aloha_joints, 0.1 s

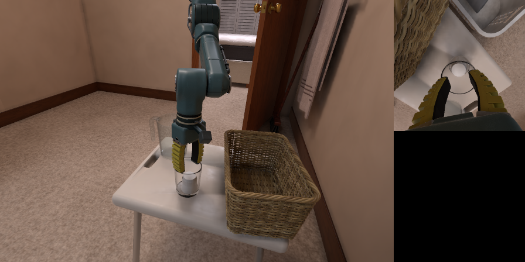R joints -21 -11 48 32 0 -69 -39, 351 72 515, 0 0 -100, 87 -50 0, 44. Torso joints 343. Base. Camera 805 215 871, -86 -23 -46, -28 96 4
[-0.372, -0.186, 0.834, 0.561, 0.001, -1.208, -0.676, 0.48, 0.343, 0.000, 0.000, 0.000]

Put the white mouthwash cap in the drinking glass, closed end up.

[-0.371, -0.204, 0.856, 0.577, 0.003, -1.228, -0.677, 0.48, 0.343, 0.000, 0.000, 0.000]
